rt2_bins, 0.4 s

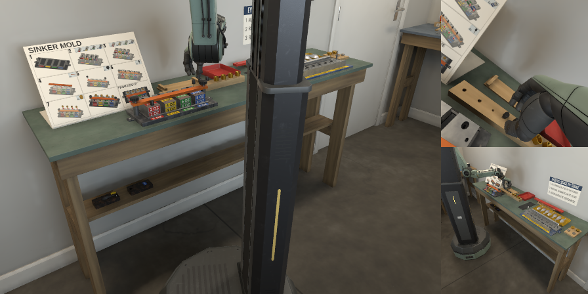R 80 -597 949, 1 -3 -100, 51 -86 3, 34, tips 19 29 148, 31 83 150, 8 83 149, -13 48 80. Base. Camera 126 900 1420, -9 -87 -49, -99 11 -1

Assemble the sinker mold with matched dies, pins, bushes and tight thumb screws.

0 130 127 119 128 128 128 191 128 131 128 128 124 128 129 125 128 128 128 128 128 128 128
